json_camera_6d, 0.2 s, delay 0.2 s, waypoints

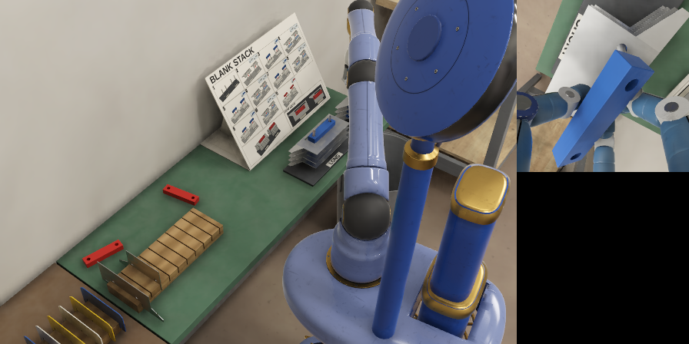R 303 -258 2067, 8 73 68, -79 -36 49, 9, tips 0 -18 144, 7 5 142, -8 6 141. Base. Camera 1379, -1 -72 -70
{"arm": {"position": [0.303, -0.258, 2.067], "rotation": [-0.602, 0.578, -0.551, -0.794, -0.365, 0.486], "gripper": 0.009, "thumb": [0.000, -0.018, 0.144], "index": [0.007, 0.005, 0.142], "middle": [-0.008, 0.006, 0.141]}, "base": [0.000, 0.000, 0.000]}

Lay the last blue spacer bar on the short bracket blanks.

{"arm": {"position": [0.303, -0.248, 2.077], "rotation": [-0.603, 0.578, -0.550, -0.794, -0.367, 0.485], "gripper": 0.000, "thumb": [0.000, -0.012, 0.142], "index": [0.003, 0.002, 0.140], "middle": [-0.005, 0.003, 0.140]}, "base": [0.000, 0.000, 0.000]}
